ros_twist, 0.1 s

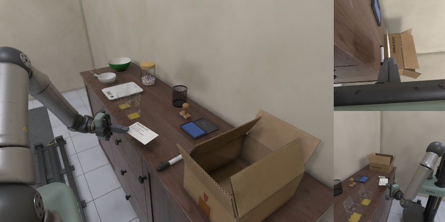R 383 323 865, 73 -68 -5, 2 -6 100, 0. Camera 176 -334 1363, 45 73 -52, 85 -53 -1

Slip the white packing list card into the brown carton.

twist: {linear: {x: 0.045, y: -0.088, z: 0.098}, angular: {x: 0.26, y: 0.10, z: -0.04}}
gripper: {position: 0.000}
